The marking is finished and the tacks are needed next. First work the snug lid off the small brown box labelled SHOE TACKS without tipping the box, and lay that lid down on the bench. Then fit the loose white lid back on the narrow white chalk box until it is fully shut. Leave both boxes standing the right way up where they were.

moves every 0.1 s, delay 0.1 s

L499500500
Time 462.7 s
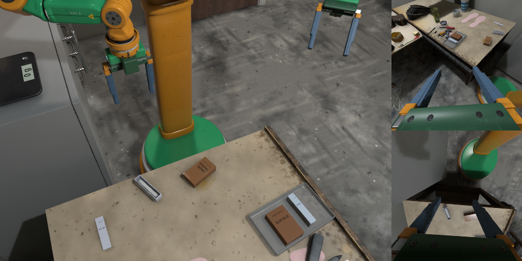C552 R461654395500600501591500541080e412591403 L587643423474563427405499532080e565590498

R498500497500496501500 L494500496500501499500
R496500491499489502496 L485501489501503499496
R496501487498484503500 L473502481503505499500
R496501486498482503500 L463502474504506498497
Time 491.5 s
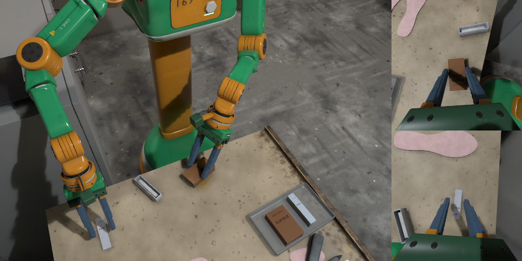C552 R444693323516592463408500460035e418618387 L501693363466585460430506571043e540647434

L501505501499500498500
L501506501
hold
hold
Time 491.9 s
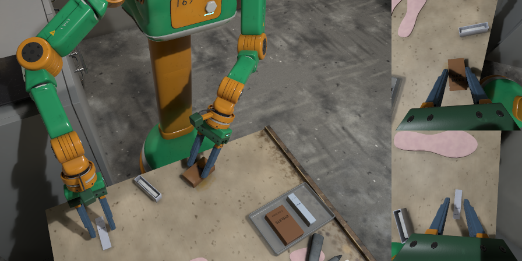C552 R444693323516592463408500460035e418618387 L500693363466585459430507571043e540647435

L502505500503500501500
L502504500505500503500
L501504501504500503500
L501504501504500503500
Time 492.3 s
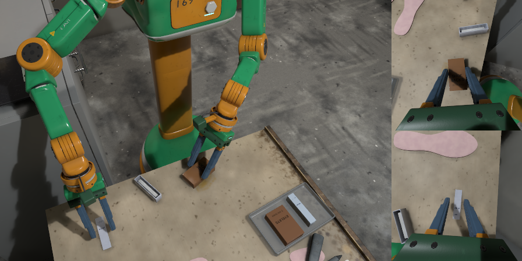C552 R444694323516592463408500460035e418618387 L501693363463585463430501572043e540646433

L501504502505500504500
L500505502504500503500
L499505503503500502500
hold
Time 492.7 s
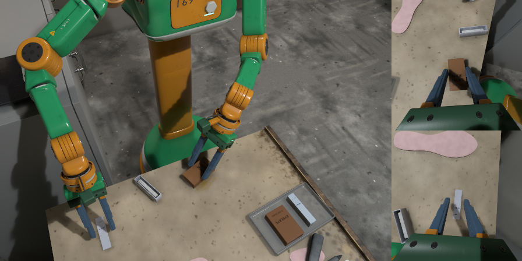C552 R444693323516592463408500460035e418618387 L501693363459585466430495572043e540645432

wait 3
L499506504503500501500
L498506504
hold
hold
L498506505
L497506505
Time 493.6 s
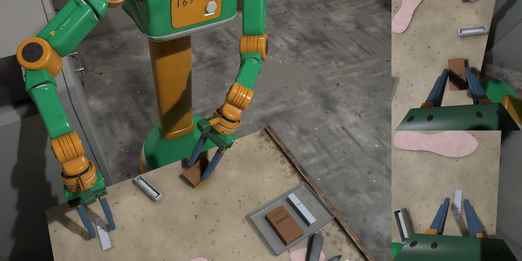C552 R444693323516592463408500460035e418618387 L501693363459585466430495571043e540645431

L497506505503500502500
L497507506
hold
hold
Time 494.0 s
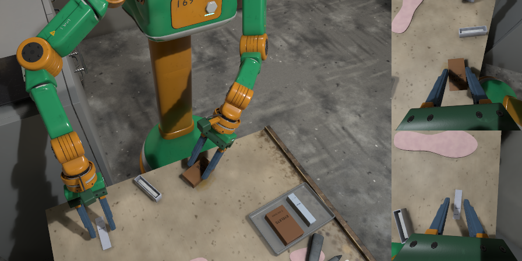C552 R444693323516592463408500460035e418618387 L501693363459584466430495571043e540645432

hold
L498505504502501499500
L500502503500501497500
L500501502499500497500
L501500501498500498500
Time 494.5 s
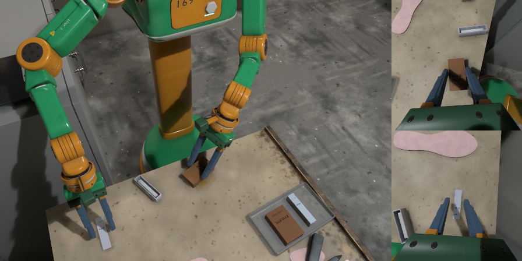C552 R444694323516592463408500460035e418618387 L500693363461585465430497572043e540646432

L501499501
L501500501500500500510
L500500501500500500509
hold
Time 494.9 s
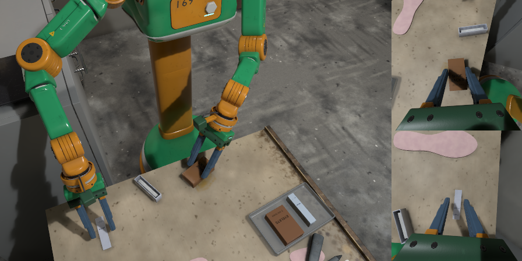C552 R444694322516592463408500460035e418618387 L501693363463585464430500572043e540646433

hold
L502499502
L506498506
L511498512
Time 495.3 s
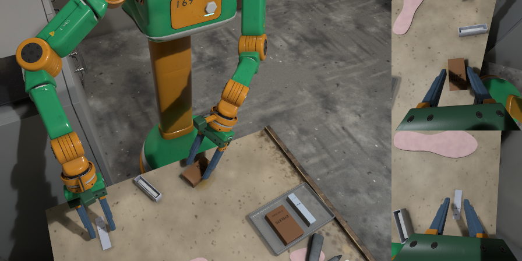C552 R444694322516592463408500460035e418617387 L501692363463585464430500572052e540646433

L513499514e513504511
L513500513
L508501508
L502502503
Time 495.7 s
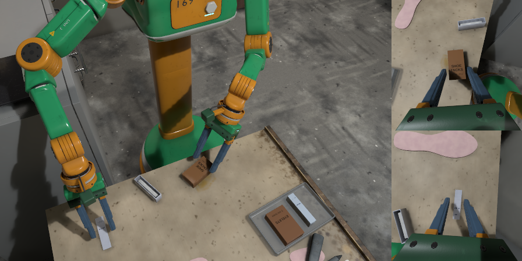C552 R444693323516592463408500460035e418617387 L506692368463585463430500572052e545648438

hold
L500501501
hold
hold
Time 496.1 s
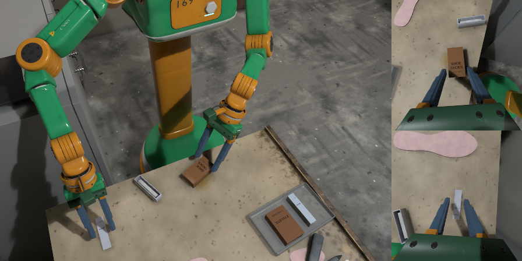C552 R444694322516592463408500460035e418617387 L506693369463585464430500572052e545648439

L501500501500500500493
hold
hold
hold
L500499501500499500460
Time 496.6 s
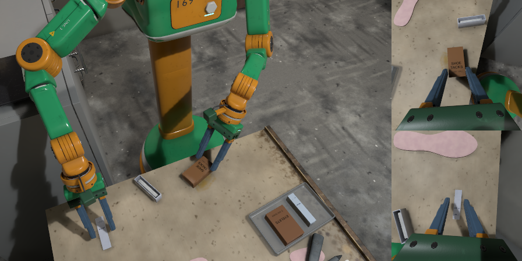C552 R444694322516592463408500460035e418617387 L506693369463585464430500572045e545648439

L500499501500499500460
L500500501500500500490
L500499501499501500490
L500496501499500500490
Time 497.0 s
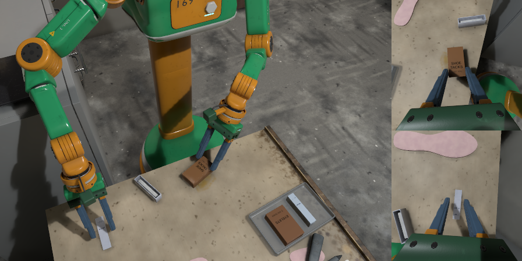C552 R444694322516592463408500460035e418617387 L506692369463586464430500571043e545648439

L500495501
L500494500
hold
hold
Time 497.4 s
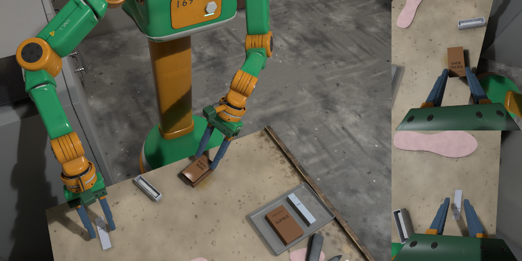C552 R444694322516592463408500460035e418617387 L506690369463585463430500571043e545648439

hold
L509496496
L520493489
L530498481
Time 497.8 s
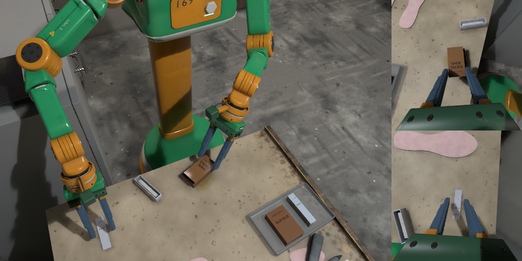C552 R444694323516592463408500460035e418617387 L509689367463585463430500571043e546648438

L535505478
L527514484
L515521492
L506518498
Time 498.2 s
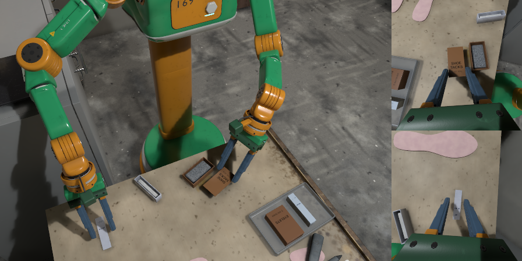C552 R444694322516592463408500460035e418617387 L521693359462585464430499572043e550644432

L502510500
L500505501
hold
hold
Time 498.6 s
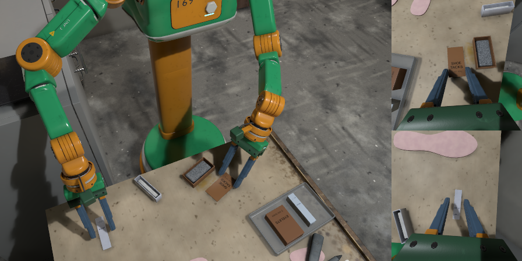C552 R444694323516592463408500460035e417617387 L522697358463585463430500571043e549644431

L500501502500500500511
hold
L500500501
hold
R500503501500500500497 L501494501
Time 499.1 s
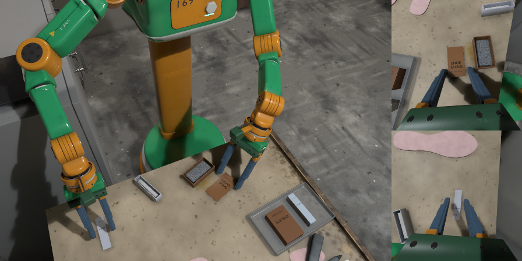C552 R444694322516592463408500460035e418617387 L522697359463585463430500571054e549644432

R499509501e504495495 L501484501
R499511501e506490490 L504475505500500500504
R498508500e506491492 L511467511
R498504501e505494494 L517463517500500501506
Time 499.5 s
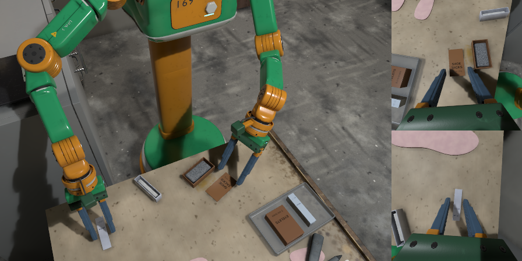C552 R444697322516592464408500460032e419616385 L522691359463585463430501571056e551644432

L520464521
R501499501499500501468 L522466523501501500505e522495509
L522466523e522492507
R500500501500500500500 L519471520
